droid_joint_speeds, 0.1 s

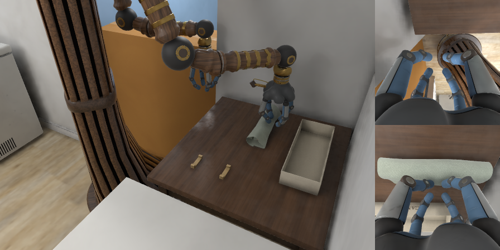R joints 62 24 -69 76 22 -85 3, 613 -388 881, 0 0 -100, 100 1 0, 36, tips 0 -25 177, 27 1 177, 0 30 179, -30 0 179. L joints -79 -3 39 97 2 -95 128, 423 -37 902, 0 0 -100, -6 -100 0, 44, tips 0 32 179, 32 0 179, 0 -32 179, -33 0 179. Torso joints 664. Base. Camera -15 -1296 1611, 21 79 -58, 96 -28 -4

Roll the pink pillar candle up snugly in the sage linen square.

[0.17, -0.05, -0.01, 0.37, -0.06, -0.30, -0.02, 0.79, 0.000, -0.015, 0.006, 0.014, 0.004, -0.002, 0.000, 0.000, 0.000, 0.000, 0.000, 0.000, -0.01, -0.03, -0.02, 0.03, 0.02, 0.00, 0.03, 0.77, 0.000, 0.000, 0.000, 0.000, 0.000, 0.000, 0.000, 0.000, 0.000, 0.000, 0.000, 0.000, 0.001, 0.000, 0.000, 0.00]
